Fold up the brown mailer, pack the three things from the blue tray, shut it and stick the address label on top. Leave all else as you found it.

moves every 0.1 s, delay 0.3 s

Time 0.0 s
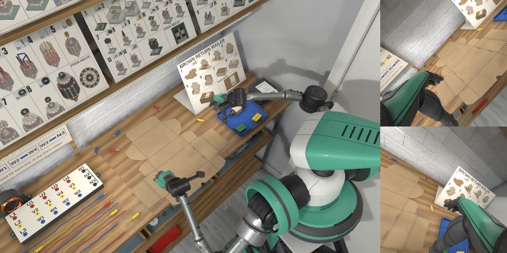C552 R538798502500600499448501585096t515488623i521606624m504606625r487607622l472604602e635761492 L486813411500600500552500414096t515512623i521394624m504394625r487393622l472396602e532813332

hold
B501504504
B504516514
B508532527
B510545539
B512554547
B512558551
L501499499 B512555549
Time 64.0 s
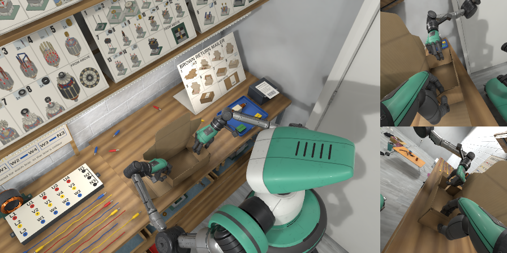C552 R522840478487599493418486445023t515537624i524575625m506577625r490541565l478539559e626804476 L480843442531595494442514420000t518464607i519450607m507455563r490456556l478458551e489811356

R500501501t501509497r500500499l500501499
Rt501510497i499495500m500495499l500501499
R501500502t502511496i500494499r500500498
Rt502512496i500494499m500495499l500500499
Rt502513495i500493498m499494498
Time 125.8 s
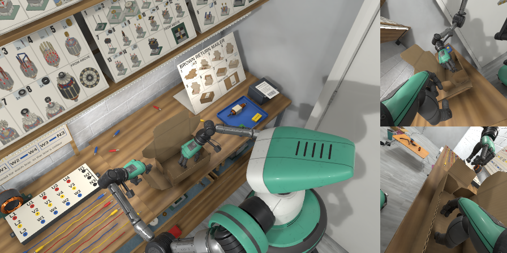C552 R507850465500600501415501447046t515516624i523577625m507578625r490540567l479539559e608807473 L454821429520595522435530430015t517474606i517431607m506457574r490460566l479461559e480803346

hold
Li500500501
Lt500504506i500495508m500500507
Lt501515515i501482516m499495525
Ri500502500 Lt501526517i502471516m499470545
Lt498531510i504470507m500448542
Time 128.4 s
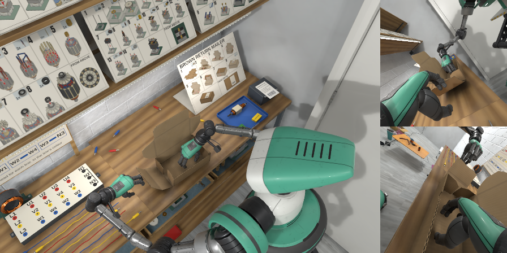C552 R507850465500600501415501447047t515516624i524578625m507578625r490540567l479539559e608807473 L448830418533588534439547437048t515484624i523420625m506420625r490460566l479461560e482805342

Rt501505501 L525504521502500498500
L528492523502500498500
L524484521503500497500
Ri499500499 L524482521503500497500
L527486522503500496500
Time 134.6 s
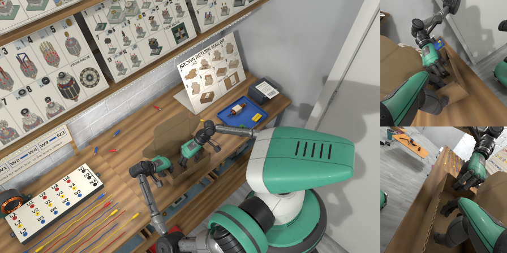C552 R507850465500600501415501447047t516515624i524577626m507578625r490540567l479539559e608807473 L479841444509599510431514429003t516461622i524444623m506442623r490457556l478458551e490813352

Rt500506500 L501512501
L501516501498500500500
L501517501498500500500
Lt505464480i497515494m499516492
Rt502505500
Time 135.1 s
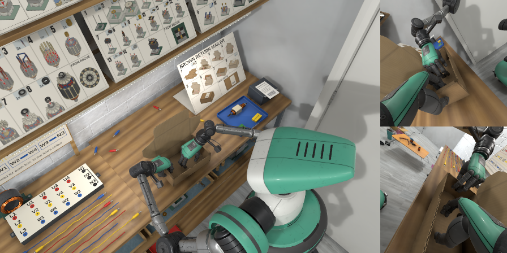C552 R507850465500600502415501447046t515516624i523578625m507578625r490540567l479539559e608807473 L479842444509599511431514429003t516461622i524444623m506442623r490457556l478458551e490813352

hold
hold
Rt503504500i501500500 Lt502479491i497508497m496509496
Lt500498500i500501500m499501500
Lt500501500i500499500m500499500
Lt500501500i501498500m501499500
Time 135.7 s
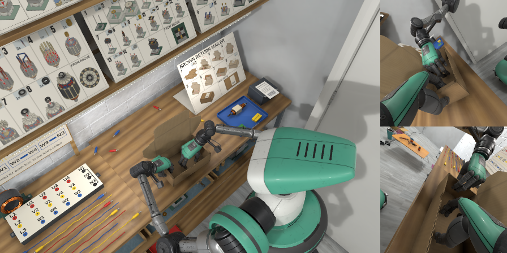C552 R508850465500600502415501447046t514516624i523578625m507578625r490540567l479539559e608807473 L479842445508599511431513429003t516461622i525444624m510442623r490457556l478458551e490813352

Rt503504500 Lt500500499i500497500m501498500
Lt501500499i500497500m501497500
Lt500508500i500491501m500491501r500502503l500501501
Ri500499500 L499514499t500517500i500485501m499485501r500502507l501503503
Lt499522501i500483502m498484502r500502508l501502506
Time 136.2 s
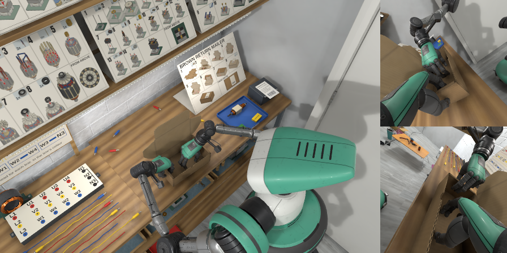C552 R507850465500600502415501447046t514517624i524578625m507578625r490540567l479539559e608807473 L479842445507599512431513429009t516466623i525442624m509441623r490457555l478458551e490813351

Rt503503500 Lt499513501i499489501m497490501r500501513l501501504
Ri499499500 Lt499504501r499500512
Rt504503500 Lr499499512l500500502
Lr499498511
hold
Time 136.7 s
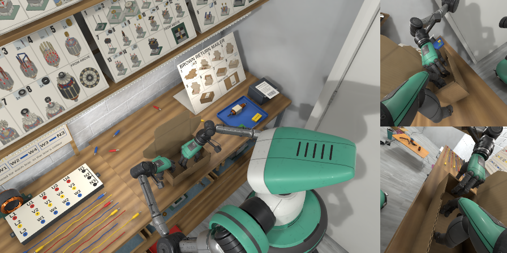C552 R507850465500600502415501447046t514516624i524578625m507578625r490540567l479539559e608807473 L479842445507599512431514429047t515485624i524424626m508423625r490460559l478460556e490813351

Lr500497509l501500502
Lr500496509
L501516500
Rt505504500
L501514501497501498500
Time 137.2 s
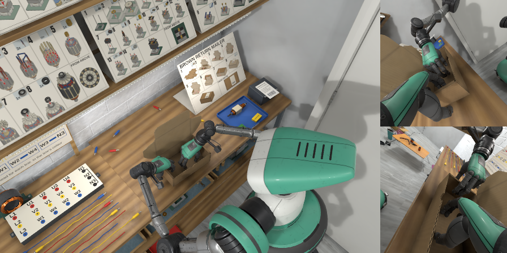C552 R507850465500600502415501447047t514516624i524578625m507578625r490540567l479539559e608807473 L479842445507599513431514429046t515484624i524423626m507423625r490461565l478461558e490813351

L502510501499501496500
L502507501499501495500
Rt505504500i500499501 L502507501498501496500r500498506
hold
hold
hold
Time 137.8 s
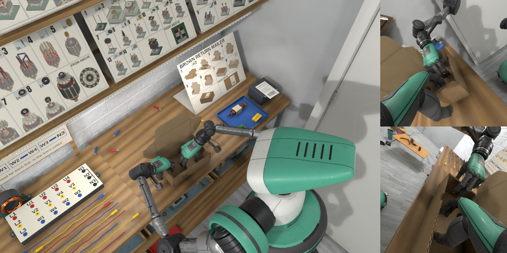C552 R507850465500600502416501446047t515515624i524577625m507578625r490540567l479539559e608807473 L479842445510598515432518429046t515484624i524423626m507423625r490459568l479460559e490814350

R501486501t504503500i500502500m500502500 Lr499499504
R501463501t503501500i500504500m500503500 L502506502
R499443501t499497500i500504499 L502496501497501500500r499499503
R502442501500501500500t496495500i500502499 L501483499496501500500
R510446507499505500500 L496466497496498500500r500501500
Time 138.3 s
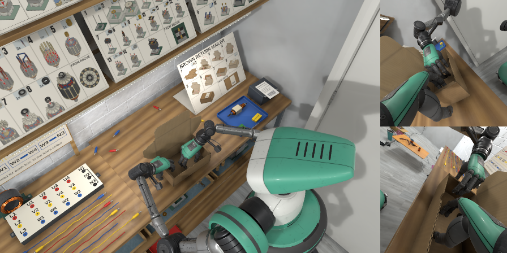C552 R508849465501600501416501446044t518518624i524577626m507578625r490540567l479539559e608806473 L479842445511598515432518429046t515484624i524423626m507423625r490459568l479460559e490814351

R521455514499509500500 L493455495495494499500r500502497
R532471523499515500500 L489458493493489496500r501502496
R540487529499519500500 L486467492492486494500
R543497532499520500500 L483474492492484493500
R543499532500520500500e552487501 L483476491493483493500r500499499
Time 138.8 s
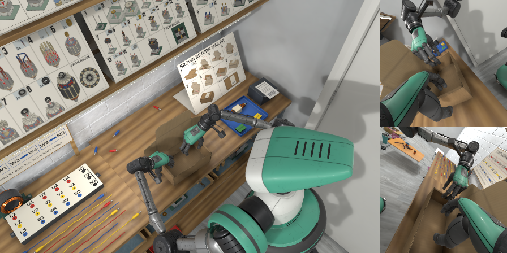C552 R511822468500600501412500452051t516514624i524580625m507581625r490540567l479539559e610799479 L478830444511599510434515427046t515484624i524423626m507423625r490459570l479460559e487810352

R543499532500520499500 L483477491493483493500
R543499533499520499500 L483477491493483493500
R541501538499520500500 L483478492493483493500
R538503543500519500500 L484479493493483493500
R534505548500517500500 L485482496494483493500
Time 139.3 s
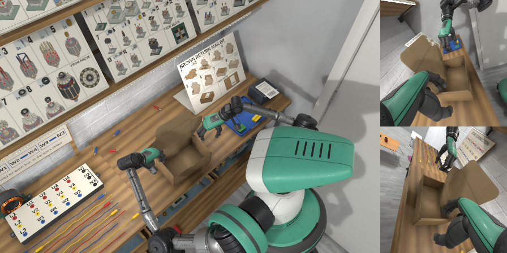C552 R532818483500600501401500485052t515514624i524580625m507581625r490540567l479539559e635793481 L470816439521598502458511410046t515484624i524423626m507423625r490460567l479460559e483805352

R529506550500516499500 L486484499496482493500
R527507552500515499500 L487487502498482492500
R527507552500515500500 L488488503499482492500
R527507552500515500500 L489490505500482492500
R527507551500515500500 L490491507500482492500
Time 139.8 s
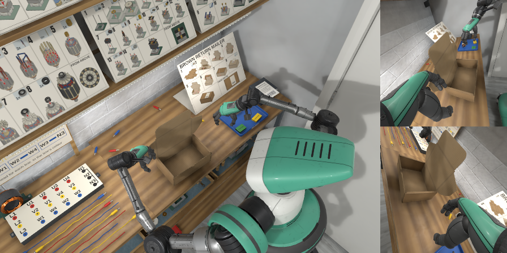C552 R550819505500600500401500517052t515513624i524580625m507581625r490540567l479539559e653783478 L463805437534594500488504401046t515484624i524423626m507423625r490460567l479460559e479801351

R527507551500515500500 L491493508501482492500
R527507552500515500500 L491493509502482492500
R526506552500515500500 L492494509502482492500
R524506548501514499500 L493494510502483492500
R516505531501509499500 L492495510502483492500
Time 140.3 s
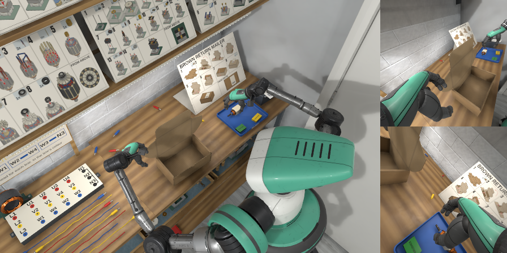C552 R563822531499600500409500542052t515513624i524580625m507581625r490540567l479539559e655781477 L457800440545588512520503402046t515484624i524423626m507423625r490460567l479460559e479801351

L492495510503482492500
L493495509503482492500
L494495508502483493500
L496496506501489496500
R500500500
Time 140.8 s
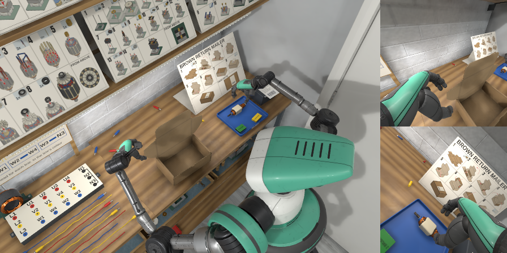C552 R572825550500600500418500558052t515514624i524580625m507581625r490540567l479539559e652783479 L453797446551581531550502413046t515484624i524423626m507423625r490460567l479460559e481804351

hold
L500500499500500500500
hold
hold
hold
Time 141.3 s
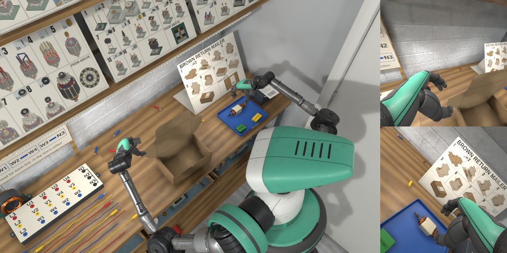C552 R572825550500600500418500558052t515514624i524580625m507581625r490540567l479539559e652783479 L452795449550577541563500422046t515484624i524423626m507423625r490460567l479460559e482805351

R500499499 L501500499
R500498499
hold
hold
hold
R499509499500505500500i500499500m500499500e503498499
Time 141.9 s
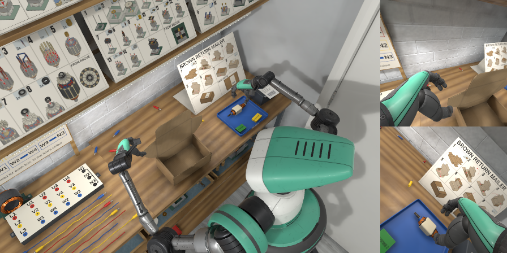C552 R572824550500600500418500558052t515514624i524580625m507581625r490540567l479539559e652783479 L452795448550577541563500422046t515484624i524423626m507423625r490460567l479460559e482805351

R499518497500511501500
R498524496500514501500
R498525496500514500500
R498531497500511500500
R499535498500507500500
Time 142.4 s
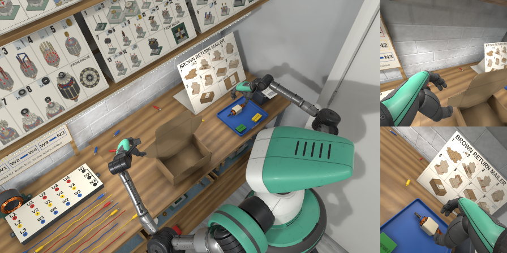C552 R572829549499600500424499565051t515513624i524580625m507580625r490540567l479539559e653782478 L452795448550577541563500422046t515484624i524423626m507423625r490460567l479460559e482805351

R499530499
R500520500500501500500
R500509499
hold
hold
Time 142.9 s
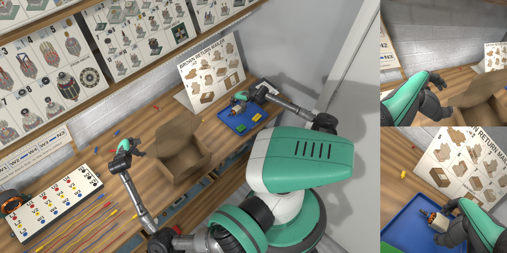C552 R571844548499600500434500575051t515513624i524580625m507580625r490540567l479539559e652788477 L452795448550577541563500422046t515484624i524423626m507423625r490460567l479460559e482805351

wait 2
Rt500505500i500495500m500495500
hold
R500500500t500505500i500495500m500495500
Rt500504500i500501500m500501500
Rt500504500
